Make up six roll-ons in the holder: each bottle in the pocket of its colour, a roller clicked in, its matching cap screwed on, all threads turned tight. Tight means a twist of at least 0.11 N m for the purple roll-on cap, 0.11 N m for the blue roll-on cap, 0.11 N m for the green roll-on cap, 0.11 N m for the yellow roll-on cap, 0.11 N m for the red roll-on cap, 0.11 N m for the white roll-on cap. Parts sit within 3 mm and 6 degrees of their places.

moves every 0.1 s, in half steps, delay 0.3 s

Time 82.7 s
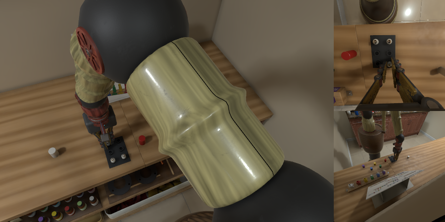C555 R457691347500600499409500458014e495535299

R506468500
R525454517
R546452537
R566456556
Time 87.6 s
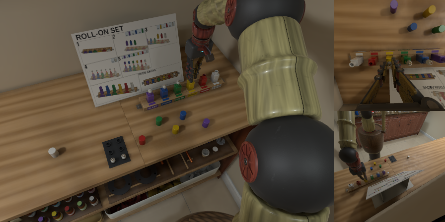C555 R538674418500600499409500459013e540546330

R501488494
hold
hold
hold
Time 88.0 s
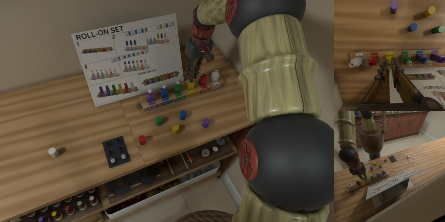C555 R538673418500600499409500459013e540545329

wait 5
R501500496
R501504496500500500514
hold
hold
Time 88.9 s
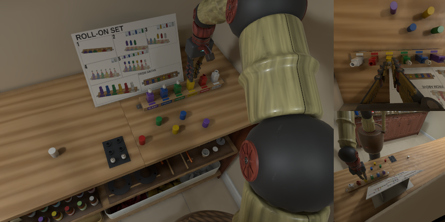C555 R538673418500600499409500459013e540545329

hold
hold
hold
hold
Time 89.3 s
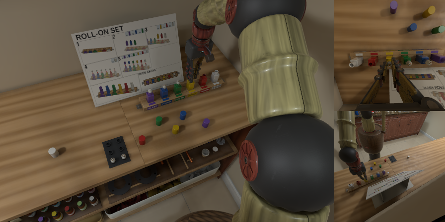C555 R538673418500600499409500459014e540545329

hold
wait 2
R501484496
R498468493
R487450478
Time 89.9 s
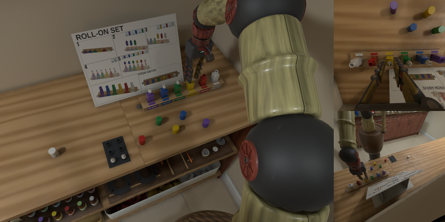C555 R538674418500600499409500459027e540545329

R471442460
R450450436
R436466421
R431484414
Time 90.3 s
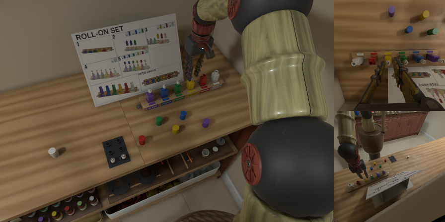C555 R537667415500600499409500459027e539541327

R431494414
R429504414
R429508414
R431510414
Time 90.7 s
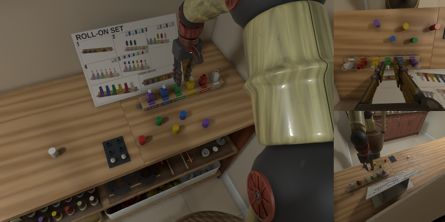C555 R523661400500600500409500459027e534530316

R432514412
R432516412
R432518412
R431518414
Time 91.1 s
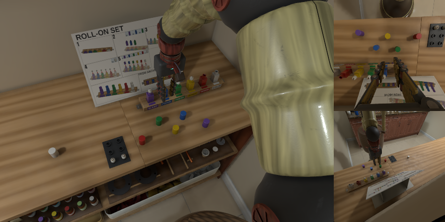C555 R509664383501600500409500459027e527525306

R431520414498502501500
R431520414
R433522415
R433522415
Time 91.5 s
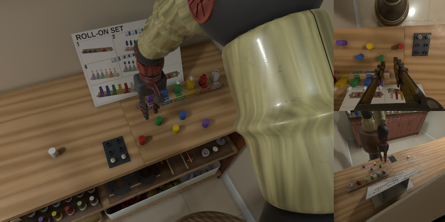C555 R494668365501600500409501459027e521522298

R433522417
R433526417
R434528419
R442532429
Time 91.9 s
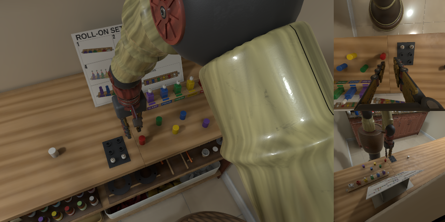C555 R481673350501600500409501459027e513521292

R455532443
R474528464
R490520483
R499510496
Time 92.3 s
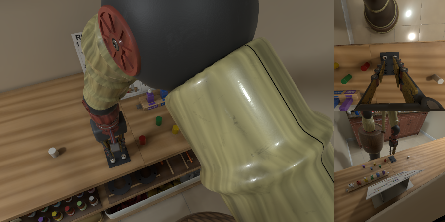C555 R466680333501600500409501459027e505523287

hold
hold
hold
R498508500
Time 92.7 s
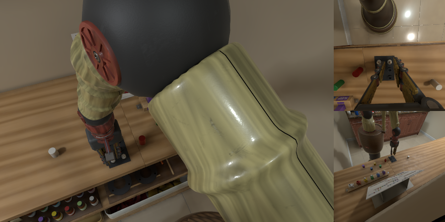C555 R464684330500600499409500459027e501526287

R498522501
R500528500
R500522500502500500480
R500512498
R503504497
